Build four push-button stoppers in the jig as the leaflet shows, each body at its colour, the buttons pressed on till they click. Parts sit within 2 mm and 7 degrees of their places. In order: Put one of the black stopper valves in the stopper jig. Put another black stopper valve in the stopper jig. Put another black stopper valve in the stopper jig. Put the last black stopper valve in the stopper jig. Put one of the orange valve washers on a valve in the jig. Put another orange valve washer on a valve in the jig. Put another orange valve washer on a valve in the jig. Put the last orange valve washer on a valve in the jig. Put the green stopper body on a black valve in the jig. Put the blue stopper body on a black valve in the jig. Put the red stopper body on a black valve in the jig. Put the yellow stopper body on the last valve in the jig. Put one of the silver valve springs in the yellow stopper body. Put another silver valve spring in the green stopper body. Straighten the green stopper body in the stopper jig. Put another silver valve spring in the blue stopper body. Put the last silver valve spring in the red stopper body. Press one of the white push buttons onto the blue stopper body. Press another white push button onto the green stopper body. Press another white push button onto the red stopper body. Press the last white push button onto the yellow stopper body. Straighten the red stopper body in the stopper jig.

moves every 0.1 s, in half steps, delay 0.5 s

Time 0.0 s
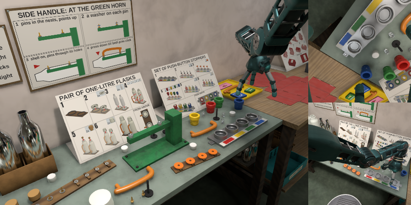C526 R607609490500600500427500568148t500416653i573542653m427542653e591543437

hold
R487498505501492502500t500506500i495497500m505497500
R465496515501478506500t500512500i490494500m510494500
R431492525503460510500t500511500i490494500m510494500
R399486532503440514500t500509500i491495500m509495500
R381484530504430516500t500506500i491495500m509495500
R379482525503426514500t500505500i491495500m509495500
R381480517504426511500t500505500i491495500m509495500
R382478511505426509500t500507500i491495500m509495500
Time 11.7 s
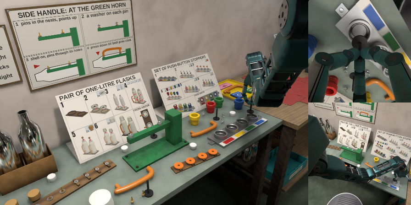C526 R617635511499600500442499418003t500491652i509505652m491505652e594586432

R501510497
R500528496
R498534497
R499526498
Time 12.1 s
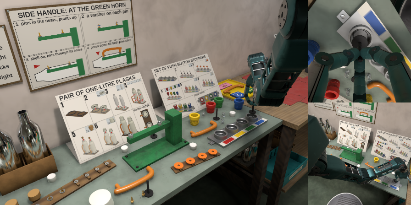C526 R618635511500600500442500419003t500491652i509505652m491505652e594586432

R500518500
R500516500
R500512500
hold
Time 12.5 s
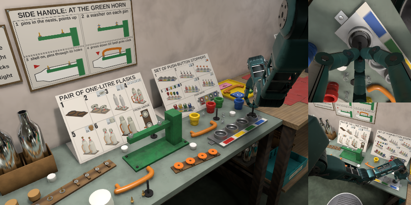C526 R618640510500600500442500419003t500491652i509505652m491505652e594587431

R499502498
hold
R500500500
Rt500504498i495497497m505497497
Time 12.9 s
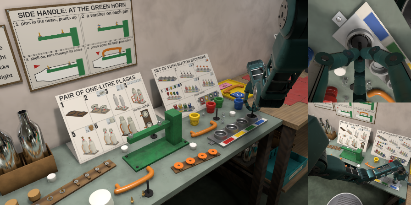C526 R618644510500600500442500419003t500491652i509505652m491505652e594587431

R500500500500498500500t500501500i499500500m501500500
Rt500499500i501500500m499500500
R500500500500500500500t500498500i501501500m499501500
R500490500500502500500t500498499i502501499m498501499
R497474499t500497500i502501500m498501500
R488460502t500491500i507504500m493504500
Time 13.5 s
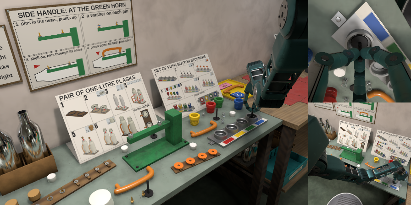C526 R617644510500600500442500418004t500491652i509505652m491505652e594587431

R473454506500502500500t500489500i509505500m491505500
R449462511500506500500t500492500m493504500
R420482517498508501500
R404494522498508501500t500498501
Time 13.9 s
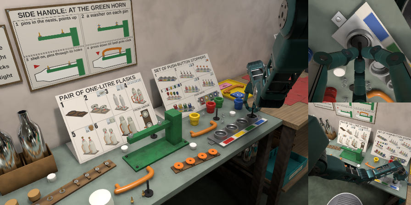C526 R617642510500600500442500419008t500488652i511506652m489506652e594587431

R398502523500508500500
R397506521500508500500
R399510520500508500500
R416514518500508500500
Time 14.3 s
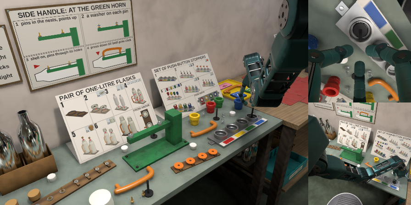C526 R609634512500600500440500420028t500478652i519511652m481511652e589586433

R441518513500506500500
R465516508
R486508503
hold
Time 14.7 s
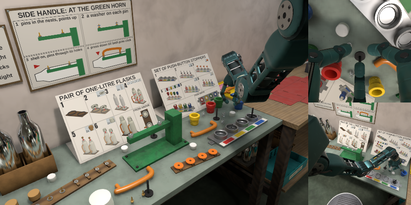C526 R589635516500600500435500424030t500476653i520512652m480511652e581583437

hold
R499524498t500504499i499499500m502499500
R498546497t500506499i497498500m504498500
R499546498t500505500
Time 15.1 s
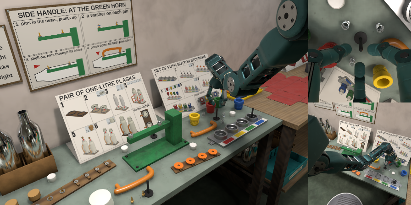C526 R575638519500600500432500427030t500476653i520512652m480511652e574579441

R500532500t500504500i497498500m504498500
R500516500t500504500i497498500m504498500
Rt500505500i497498500m504498500
Rt500504500i497498500m504498500
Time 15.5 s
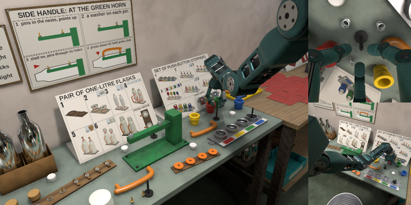C526 R575642519500600500432500427028t500478652i520511652m481511652e574579441

Rt500504500i496498500m504498500
Rt500504500m504498500
R500498500t500504500i496498500m504498500
R503482498t500504500i496498500m504497500
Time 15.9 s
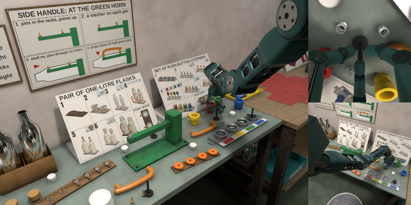C526 R575648519500600500432500427017t500484652i516509652m486508652e574578442

R509464492t500505500i496498500m505497500
R524446482t500502499i497498498m504498498
R541436468t500505496i493496495m508496494
R560448452t500508494i489493492m512493491
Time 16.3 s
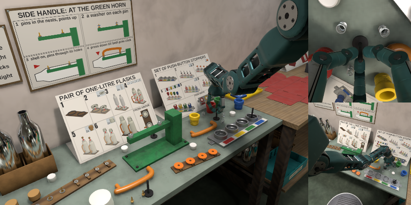C526 R575648519500600500432500427008t500490652i512507652m490506653e574578442

R576470443i489494494m511494493
R579492440t500507497
R575508442
R556518457
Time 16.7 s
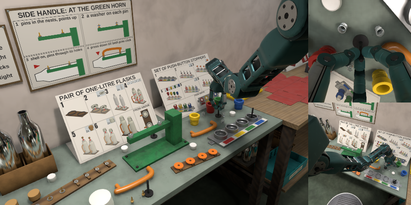C526 R577640517500600500432500427005t500491653i511506653m491505654e575582438

R535524473
R516516488
hold
hold
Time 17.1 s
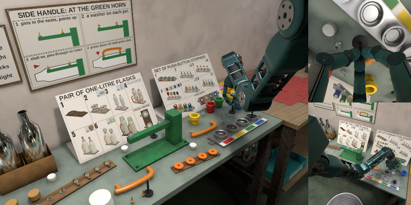C526 R595633504500600501432500427003t500492652i511506652m492505652e584592425

R500500500
R500504500
R500516500
R500530500
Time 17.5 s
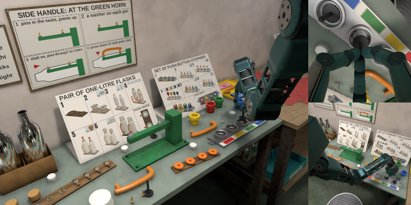C526 R601637499500600500432500426003t500492652i511506652m492505652e586594421

R500528500
R500522500
R500518500
R500516500
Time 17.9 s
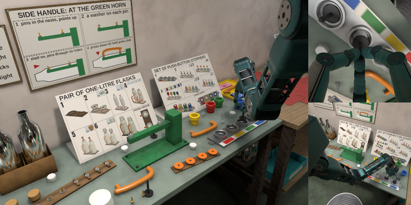C526 R601637499500600500432500427003t500492652i511506652m492505652e586593421

hold
hold
hold
Rt500503498i495497497m505497497
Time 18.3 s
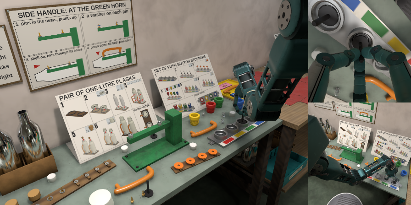C526 R601643499500600500432500427003t500492652i511506652m492505652e586594420

Rt500500499i499500500m501500500
Rt500499500i501500500m499500500
R500498500t500499500i501501500m499501500
R497484499t500498500i502501500m498501500
R495466498t500497500i502501500m498501500
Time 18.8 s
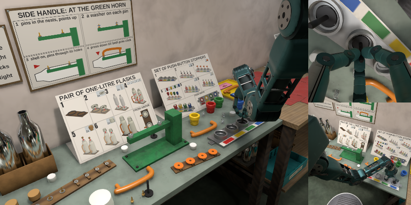C526 R601645499500600500432500427004t500491652i511506652m492505652e586594420

R483452498500496500500t500490500i507504500m493504500
R466446496500492500500t500488500i509505500m490505500
R436452492500484500500i506504500
R412462490498478501500
R399470488498476501500
R396474487500476500500
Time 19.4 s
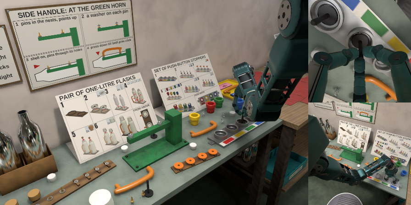C526 R600640498500600500432500426010t500488652i513508652m489506652e585594421

R395476485500474500500
R395474485498474501500
R396472487498476501500
R396474490499476503500
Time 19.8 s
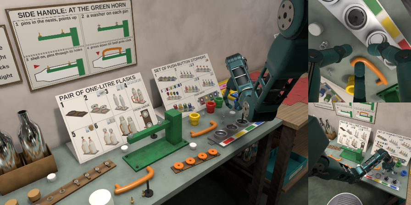C526 R585630497500600500443500418030t500477652i520512652m480511652e580594420

R396474487499474503500
R396474487500474500500
R396474487500474500500
R396474487500474500500
